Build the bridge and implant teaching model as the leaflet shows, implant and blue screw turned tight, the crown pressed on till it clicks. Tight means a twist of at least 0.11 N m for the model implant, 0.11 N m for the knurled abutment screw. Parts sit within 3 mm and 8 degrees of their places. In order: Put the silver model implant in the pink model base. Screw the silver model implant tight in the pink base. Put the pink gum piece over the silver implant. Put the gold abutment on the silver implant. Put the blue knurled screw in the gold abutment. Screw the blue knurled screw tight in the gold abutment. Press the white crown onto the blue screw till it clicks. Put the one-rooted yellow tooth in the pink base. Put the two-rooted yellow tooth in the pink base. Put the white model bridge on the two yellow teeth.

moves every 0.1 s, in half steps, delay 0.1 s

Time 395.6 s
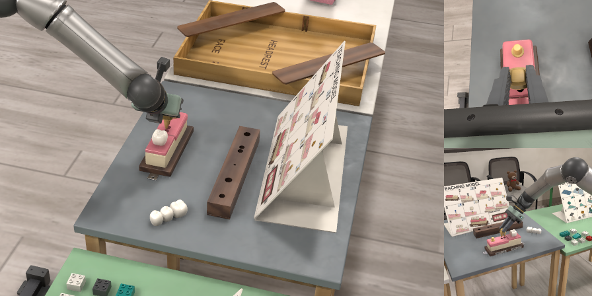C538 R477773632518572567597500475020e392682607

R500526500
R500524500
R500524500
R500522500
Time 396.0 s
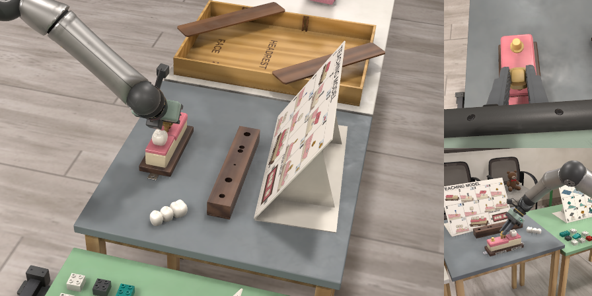C538 R477780632518572567597499475020e394685608

R500518500
R500512500
R500508500
R500506500
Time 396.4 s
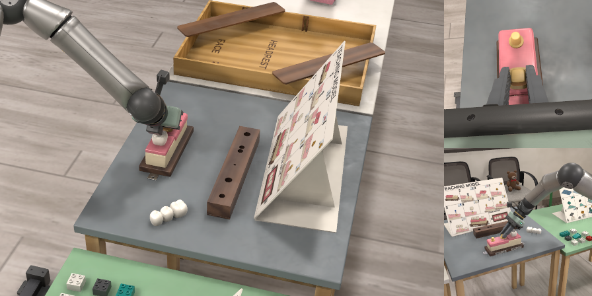C538 R477783632518572567597499475020e395687609

R500504500
hold
hold
R500502500500498500513
hold
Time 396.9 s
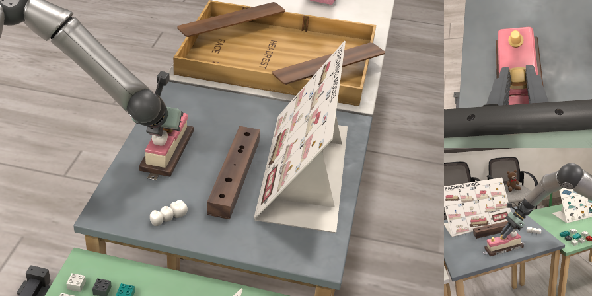C538 R477783632518572567597499475029e395687609

hold
hold
R500488500
R500464498498500498500
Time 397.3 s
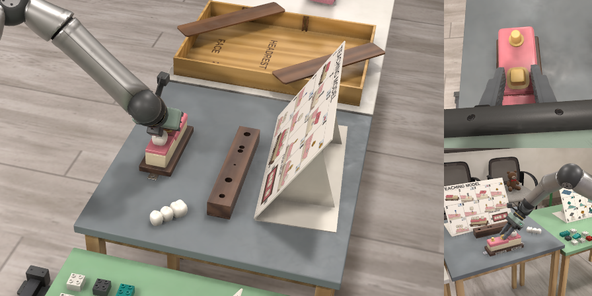C538 R477782632518572567597499475033e395687608

R501444486492490492500
R504434468483472479500e478468491
R509446450474456469500e484480495
R511470440468446464500
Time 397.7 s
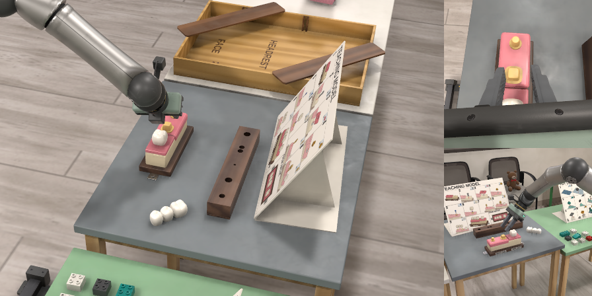C538 R478770625516577561598483495033e391681607

R511494434466440464520
R511510432466436466500
R511518432466434468500
R512526430467434470500e520522501
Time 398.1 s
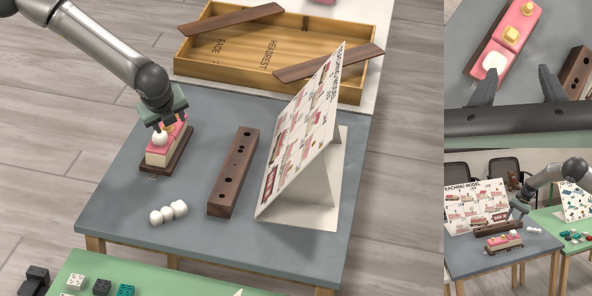C538 R480771610512588546581464547053e394682605

R511528432469432474500e522526503
R511530432469430478500
R512532430469428480500
R511532432471428482500
